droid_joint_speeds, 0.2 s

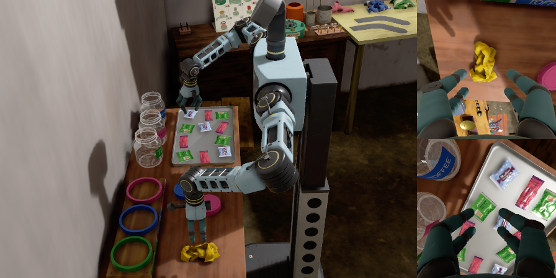R joints 50 81 -75 111 -113 67 6, 411 -391 116, 11 -8 -99, -87 -49 -6, 40, tips 19 -28 131, 19 28 131, -19 28 131, -19 -28 131. L joints 56 91 -85 121 -106 65 -52, 334 383 116, 0 0 -100, 6 -100 0, 66, tips 19 41 131, 19 -41 131, -19 -41 131, -19 41 131. Torso joints 877. Base. Camera 204 1459 1272, 6 -81 -59, -100 -3 -6

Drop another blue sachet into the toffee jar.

[-0.25, 0.19, -0.09, 0.26, 0.12, -0.17, 0.79, 0.65, 0.000, 0.000, 0.000, 0.000, 0.000, 0.000, 0.000, 0.000, 0.000, 0.000, 0.000, 0.000, 0.00, 0.00, 0.00, 0.00, 0.00, 0.00, 0.00, 0.40, 0.000, 0.000, 0.000, 0.000, 0.000, 0.000, 0.000, 0.000, 0.000, 0.000, 0.000, 0.000, 0.000, 0.000, 0.000, 0.00]
